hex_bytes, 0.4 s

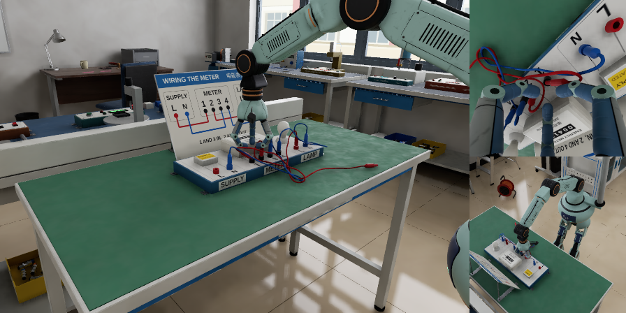R 60 337 989, 3 100 2, -83 2 56, 28, tips 0 -22 132, 19 11 133, -19 11 133. Base. Camera 423, 1 35 94, 100 -2 0

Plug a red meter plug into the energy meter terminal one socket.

7F77FA77190A6C445ECD7800800800800800800800800800800800800
